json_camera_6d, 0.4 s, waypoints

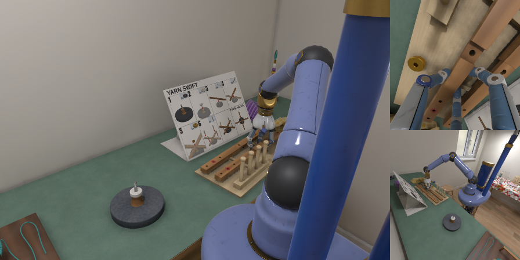R 276 65 1191, -1 88 48, -74 -33 59, 43, tips 0 -18 150, 27 22 149, -27 22 149. Base. Camera 1471, 1 -88 -47
{"arm": {"position": [0.276, 0.065, 1.191], "rotation": [-0.676, 0.343, -0.652, -0.736, -0.330, 0.591], "gripper": 0.043, "thumb": [0.000, -0.018, 0.150], "index": [0.027, 0.022, 0.149], "middle": [-0.027, 0.022, 0.149]}, "base": [0.000, 0.000, 0.000]}

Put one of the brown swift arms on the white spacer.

{"arm": {"position": [0.277, 0.041, 1.178], "rotation": [-0.677, 0.341, -0.653, -0.736, -0.331, 0.591], "gripper": 0.028, "thumb": [0.000, 0.004, 0.140], "index": [0.022, 0.008, 0.147], "middle": [-0.022, 0.007, 0.147]}, "base": [0.000, 0.000, 0.000]}
